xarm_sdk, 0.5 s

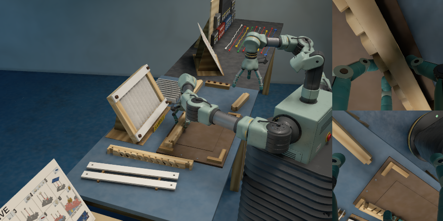R 443 -281 1030, -1 0 -100, -44 90 0, 142, tips 0 -82 147, 71 41 147, -71 41 147. L 611 52 860, -1 7 -100, 94 35 1, 38, tips 0 41 147, 21 -11 146, -13 -10 146. Base. Camera -391 1361 1886, 57 -66 -50, -76 -65 0
right.set_servo_cartesian([443.4, -281.0, 1030.1, 180.0, -0.4, -153.6])
right.set_gripper_position(850)
right.move_thumb(0.0, -81.8, 146.7)
right.move_index(70.7, 40.8, 146.7)
right.move_middle(-70.7, 40.8, 146.7)
left.set_servo_cartesian([611.3, 51.8, 860.4, 179.3, -4.0, 110.7])
left.set_gripper_position(229)
left.move_thumb(0.0, 40.9, 147.1)
left.move_index(21.1, -10.8, 145.5)
left.move_middle(-13.5, -10.1, 146.1)
base.move(0.0, 0.0, 0.0)

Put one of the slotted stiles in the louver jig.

right.set_servo_cartesian([443.2, -280.6, 1030.3, 180.1, -0.4, -153.6])
left.set_servo_cartesian([611.4, 52.9, 854.3, 179.0, -3.8, 110.7])
left.set_gripper_position(212)
left.move_thumb(0.0, 40.3, 147.1)
left.move_index(21.6, -10.4, 145.5)
left.move_middle(-13.5, -9.2, 146.2)
